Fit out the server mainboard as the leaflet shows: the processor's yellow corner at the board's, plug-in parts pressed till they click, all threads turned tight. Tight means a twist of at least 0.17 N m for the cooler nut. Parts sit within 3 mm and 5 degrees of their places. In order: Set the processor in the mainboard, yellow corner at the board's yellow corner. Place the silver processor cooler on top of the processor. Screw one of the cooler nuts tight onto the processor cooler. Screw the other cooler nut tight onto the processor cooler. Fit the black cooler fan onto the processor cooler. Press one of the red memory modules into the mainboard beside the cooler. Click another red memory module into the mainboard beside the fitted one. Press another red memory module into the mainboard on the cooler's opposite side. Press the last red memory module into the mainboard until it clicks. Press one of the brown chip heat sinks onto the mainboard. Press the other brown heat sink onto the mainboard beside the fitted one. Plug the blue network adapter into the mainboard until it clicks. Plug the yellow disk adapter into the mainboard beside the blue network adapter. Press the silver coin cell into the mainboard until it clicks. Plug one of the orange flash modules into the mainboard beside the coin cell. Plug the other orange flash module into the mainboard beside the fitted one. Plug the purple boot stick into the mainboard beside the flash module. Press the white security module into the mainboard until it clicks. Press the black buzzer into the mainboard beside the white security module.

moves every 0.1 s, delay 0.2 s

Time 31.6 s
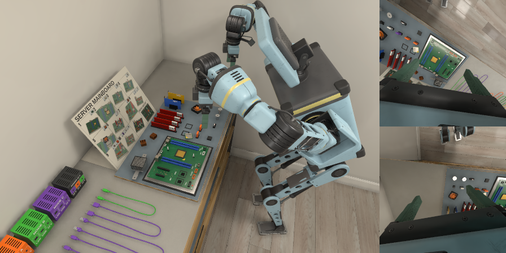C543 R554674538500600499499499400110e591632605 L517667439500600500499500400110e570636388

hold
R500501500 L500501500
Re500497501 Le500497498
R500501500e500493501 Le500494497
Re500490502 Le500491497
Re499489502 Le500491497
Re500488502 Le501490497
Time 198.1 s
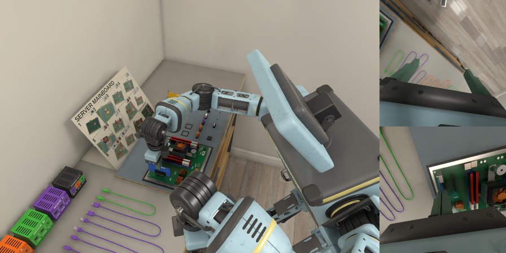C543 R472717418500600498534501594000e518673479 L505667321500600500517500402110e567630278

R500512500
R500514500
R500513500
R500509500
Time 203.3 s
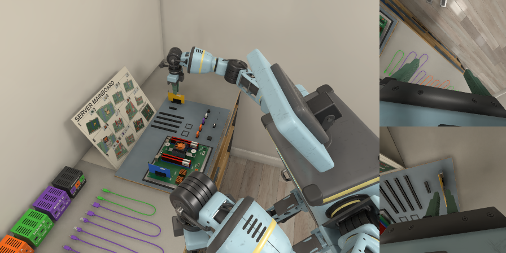C543 R485717546499600499534501594016e559672527 L505667321500600500517500402110e567629278

R500507500
R500512500
R500513500
R500509500
R500504500
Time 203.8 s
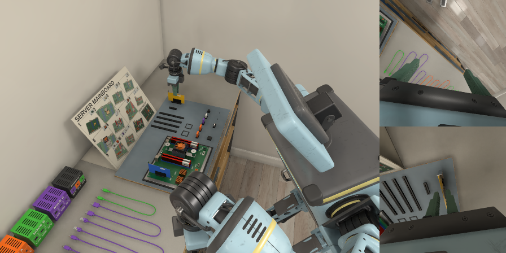C543 R485720546499600499534501594016e560673527 L505667321500600500517500402110e567629278

R500501500
hold
R500500500500500500484
hold
hold
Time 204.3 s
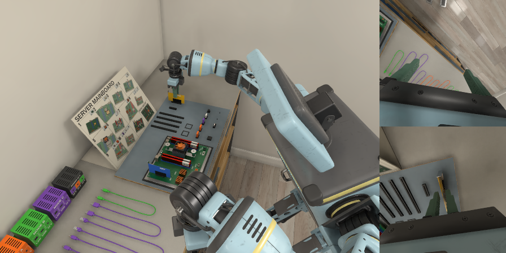C543 R485722546499600499534501594016e560673527 L505667321500600500517500402110e567630278

hold
hold
hold
R500493500
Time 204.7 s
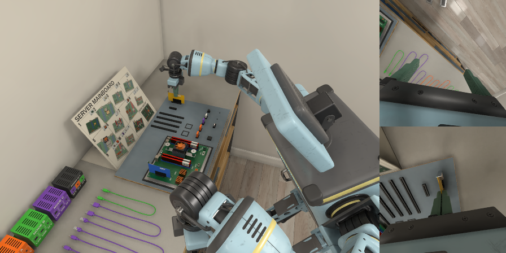C543 R485722546499600499534501594000e560673527 L505667321500600500517500402110e567630278

R500484499
R500471496
R499462491e497489499
R499464481
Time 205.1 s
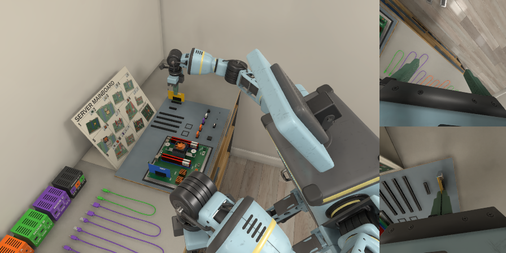C543 R485719546499600499534501594000e560672527 L505667321500600500517500402110e567630278

R498472471
R497484459
R496493449
R496499442
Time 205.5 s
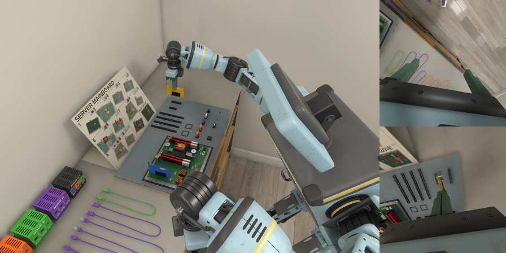C543 R484703536499600499534501594000e559669526 L505667321500600500517500402110e567630278

R495500438
R495500437
R495500437e482498489
R495500437e479497486
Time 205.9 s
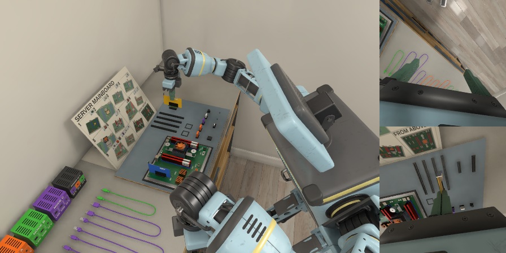C543 R482703509499600499534501594000e556669525 L505667321500600500517500402110e567630278

R496500438e476498483
R496501437
R495500438
R495500438
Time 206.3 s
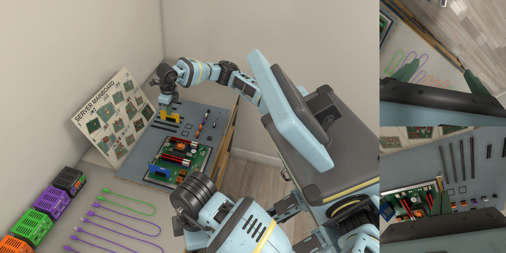C543 R480703481500600499534501594000e546669519 L505667321500600500517500402110e567630278

R495499437
R495499438
R495500439e474496464
R496503444
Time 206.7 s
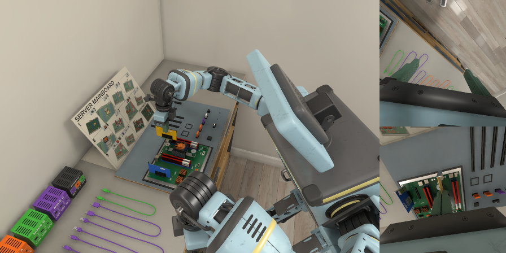C543 R477703453500600499534501594000e533669506 L505667321500600500517500402110e567630278

R497506453
R498517466
R498525478
R499525489
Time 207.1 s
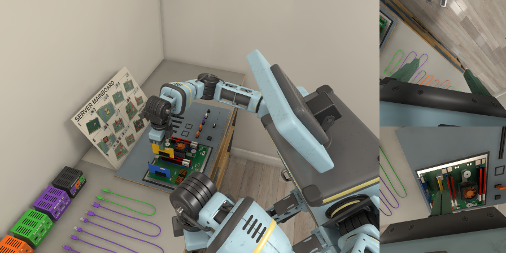C543 R476705430500600499534501594000e523668491 L505667321500600500517500402110e567630278

R500520497
R500511500
hold
hold
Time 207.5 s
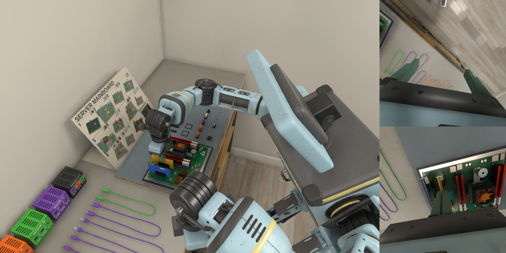C543 R475714426500600499534501594000e521673487 L505667321500600500517500402110e567630278

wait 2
R500501500
R500502500
R500504500
R499505500
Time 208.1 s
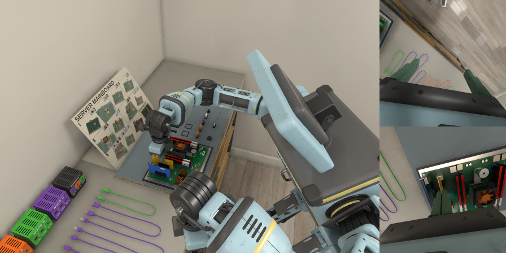C543 R475715426500600499534501594000e521673487 L505667321500600500517500402110e567630278

R500507500
R500509500
R500511500
R500513500
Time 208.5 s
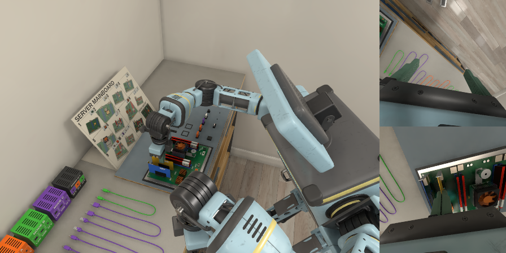C543 R475717426500600499534501594000e521674487 L505667321500600500517500402110e567630278

R500514500
R500513500
R500509500
R500506500
R500502500
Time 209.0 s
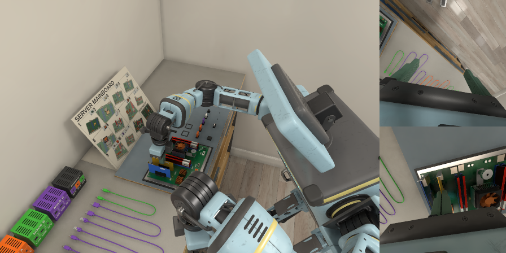C543 R475718426499600499534501594000e521675487 L505666321500600500517500402110e567630278

R500499500
R500498499
hold
hold
R500498500500500500510
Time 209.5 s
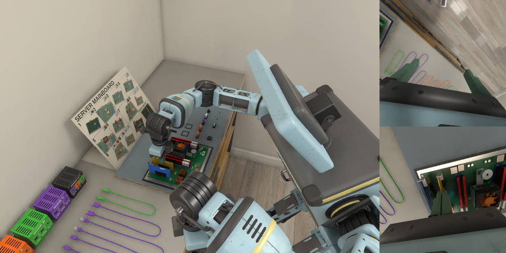C543 R475718426500600499534501594000e521675487 L505667321500600500517500402110e567630278

R500498500500500500509
hold
hold
R501496501
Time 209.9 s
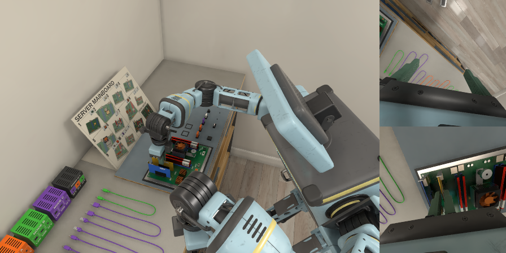C543 R475718426500600499534501594009e521675487 L505666321500600500517500402110e567630278

R501487501500499500500
R505481506500497500500
R511480513500495500500
R520485524500490500508
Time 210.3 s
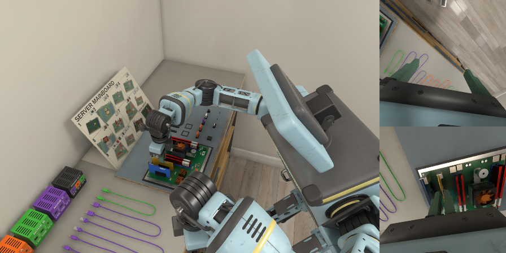C543 R475714426500600499533501595009e521673487 L505667321500600500517500402110e567630278

R528494534500484500500
R534499542500477500500
R537500544500473499500e535499545
R539500546500471499500e541497545
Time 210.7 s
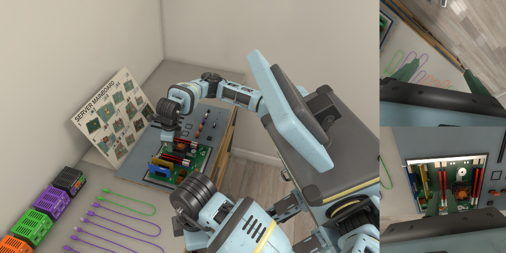C543 R486709439499600499514501599017e527672498 L505667321500600500517500402110e567630278

R539500546500470499500
R539500547500469499500
R538500546500469500500
R539501546501470500500
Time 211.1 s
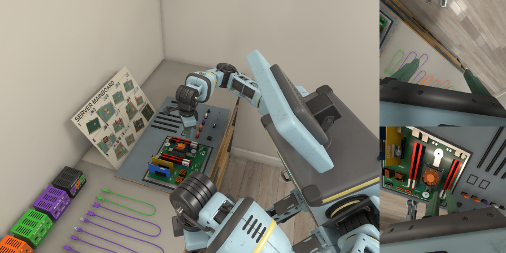C543 R503709459499600499469501595017e545671517 L505667321500600500517500402110e567630278

R538500546501470499500
R538500546500470499500
R537500545500470499500
R533506539500474499500
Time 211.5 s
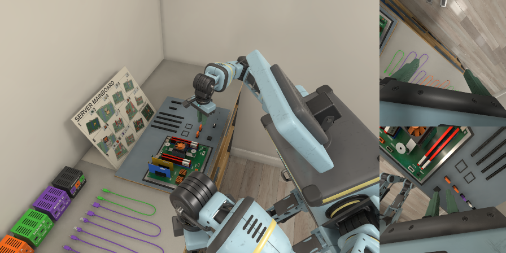C543 R520709479499600499430500571017e570670531 L505667321500600500517500402110e567630278

R526515531500480500500
R519526523501484500500e536499500
R511536514501488499500e521502500
R505536508500493500500
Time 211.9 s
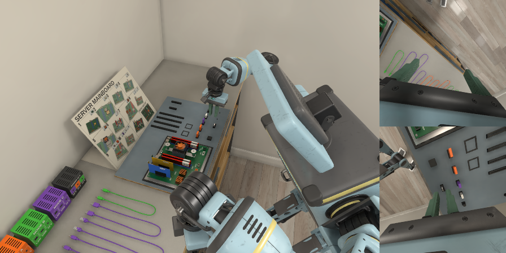C543 R534714495499600499409499542017e597667535 L505667321500600500517500402110e567630278

R502527504
R501514500500499500500
R500506500
R500501500
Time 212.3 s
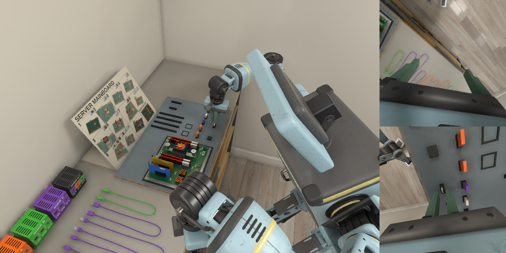C543 R536727498499600500406499534017e604667535 L505667321500600500517500402110e567630278

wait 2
R500503500
R500507500500501500500
R500511500
R500512500
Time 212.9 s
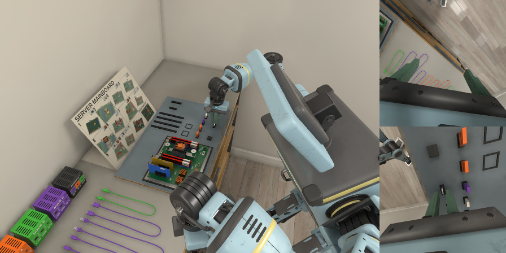C543 R536728498499600500406500533017e603667535 L505667321500600500517500402110e567630278

R500508500
R500503500
hold
hold
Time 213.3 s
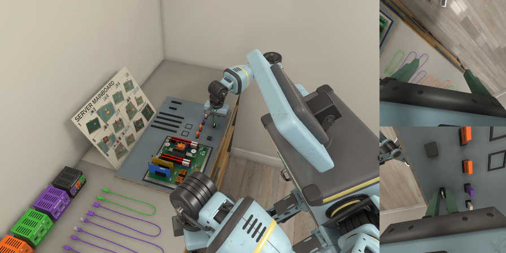C543 R536733498500600500406500534017e603667535 L505667321500600500517500402110e567630278

R499500500500500500483
hold
R500500500
hold
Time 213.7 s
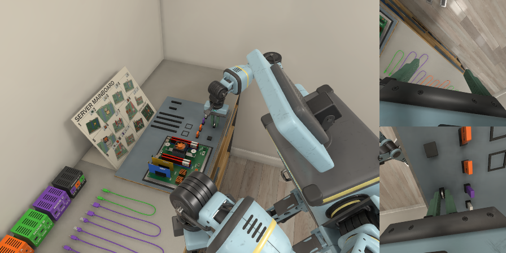C543 R536733498499600500406500534013e603667535 L505667321500600500517500402110e567630278

hold
hold
R500494500
R499487498
R497480490
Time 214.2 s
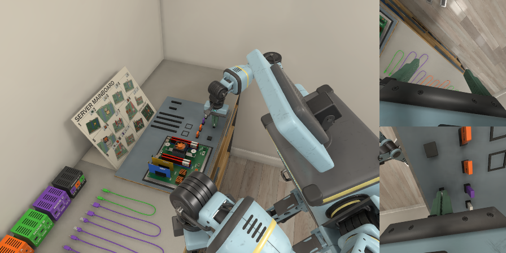C543 R536733498499600500406500534002e603667535 L505667321500600500517500402110e567630278

R493477479
R487479464
R482483451
R481489446
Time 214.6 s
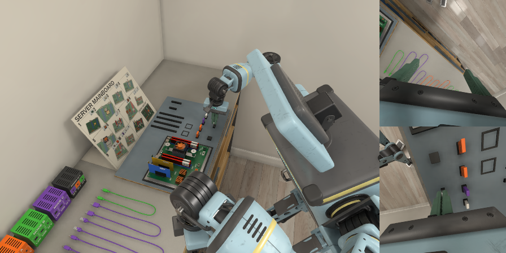C543 R534725493499600500406499534002e599667535 L505667321500600500517500402110e567630278

R481493444
R481495444
R480497444e434504470
R480498444
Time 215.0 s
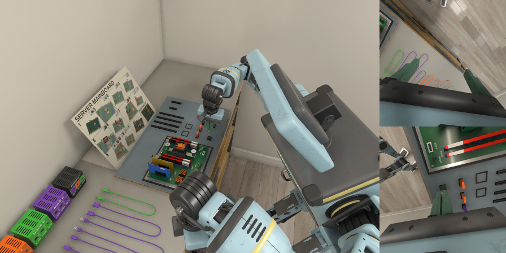C543 R526719470500600500406500534002e572671532 L505667321500600500517500402110e567630278

R480498443
R480500443
R480501443
R481503443e460501452
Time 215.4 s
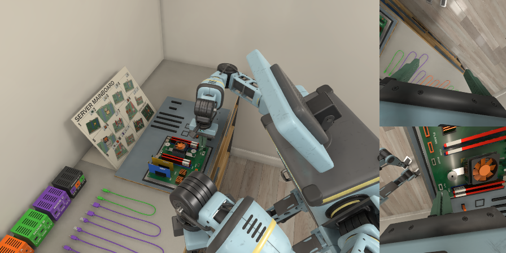C543 R517718445500600500406500534002e544673517 L505667321500600500517500402110e567630278

R481505444
R482508449
R485512456
R490514472
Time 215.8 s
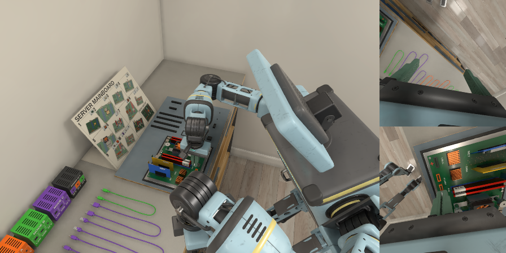C543 R508719420501600500406501534002e525674495 L505666321500600500517500402110e567629278

R495513488
R498508497
hold
hold
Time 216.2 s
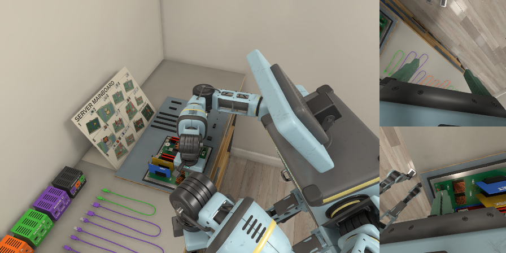C543 R503725407501600500406501534002e519677482 L505667321500600500517500402110e567630278

hold
R500502500
R500503500
R501504500
R501505500
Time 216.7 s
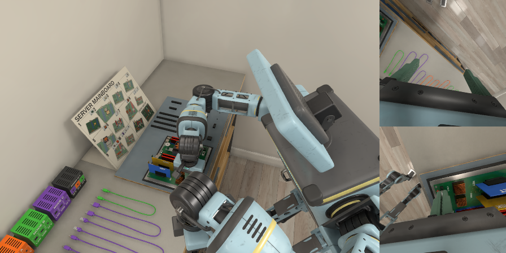C543 R503726407500600499406500534002e519678482 L505667321500600500517500402110e567630278

R500507500
R500508500
R500508500
R500509500
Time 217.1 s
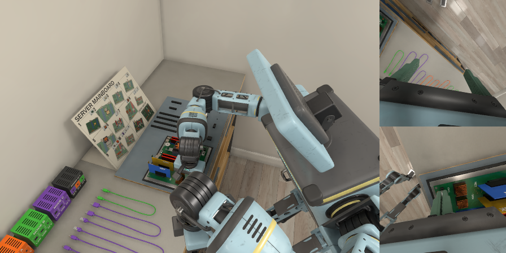C543 R503728406500600499406500534002e519679482 L505667321500600500517500402110e567630278

R500509500
R500507500
R500505500
R500503500
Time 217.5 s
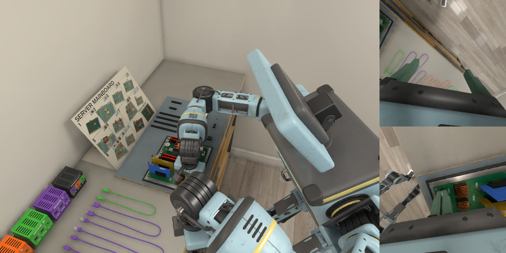C543 R503729406500600499406500534002e519679482 L505667321500600500517500402110e567630278

R500501500
R500499500500499500500
R500498500
hold
hold
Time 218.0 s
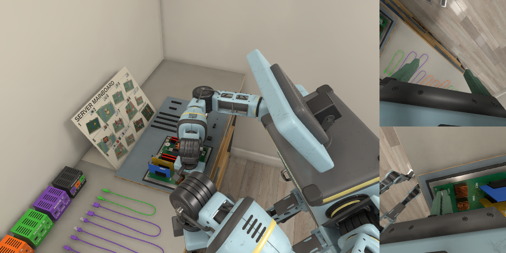C543 R503729406500600499406501534002e519679482 L505667321500600500517500402110e567630278

R500500500
hold
hold
hold
R500500500500500500510
R500500500500500500508
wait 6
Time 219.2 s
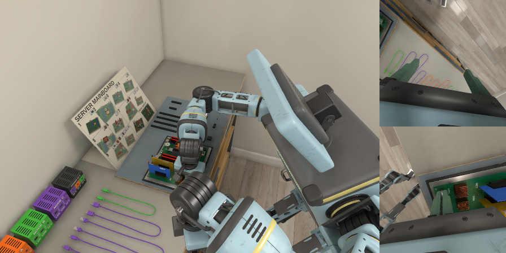C543 R503729406500600499406500534003e519679482 L505667321500600500517500402110e567630278

R500496501
R500488503
R501480510500500500511
R503475525
R505477540
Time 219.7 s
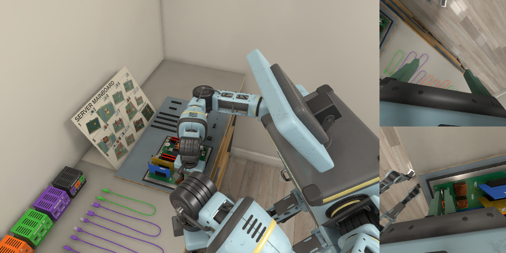C543 R503728407500600499406500533010e519678482 L505667321500600500517500402110e567630278

R507486552
R508494557
R508499559
R508500559
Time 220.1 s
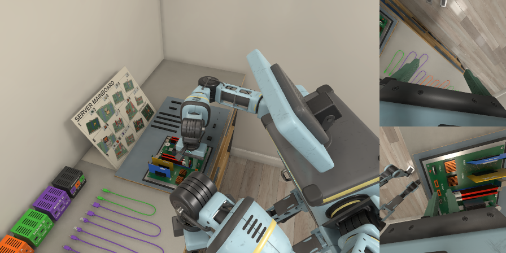C543 R505718420500600499406500533021e526674497 L505667321500600500517500402110e567630278

R508500558
R507500559
R507501559
R507504556
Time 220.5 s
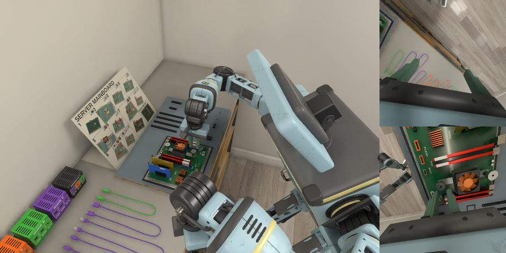C543 R509717450500600499406500533021e545674517 L505667321500600500517500402110e567630278

R507512548
R505517536
R502517520
R500514507
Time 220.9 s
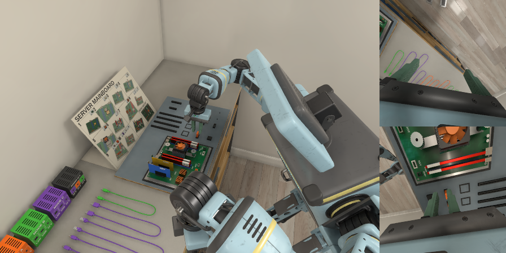C543 R512718472499600499406500533021e566672530 L505667321500600500517500402110e567630278

R500508501
hold
hold
hold
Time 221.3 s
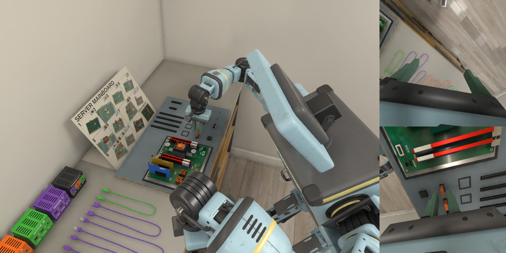C543 R513725479500600499406500533021e571672531 L505667321500600500517500402110e567630278

R500503500
R500507500500501500500
R500512500
R500515500
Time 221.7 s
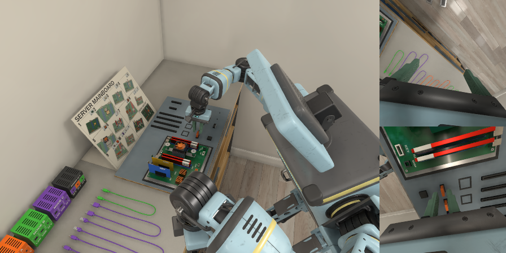C543 R513726479500600500406500534021e571672531 L505667321500600500517500402110e567630278

R500511500
R500505500
hold
R500500500
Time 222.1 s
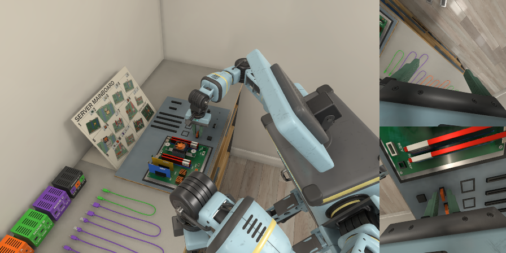C543 R513731479500600500406500534021e570673531 L505667321500600500517500402110e567630278

R500500500500500500479
hold
hold
hold
hold
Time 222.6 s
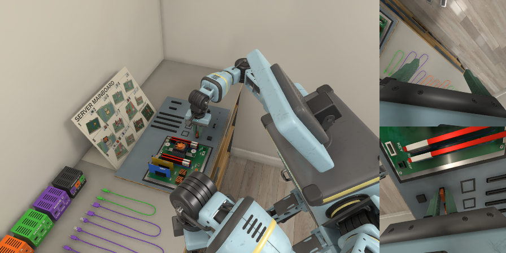C543 R513732479500600500406500534014e571673531 L505667321500600500517500402110e567630278

hold
R500494500
R500486499
R499476493
R498470483
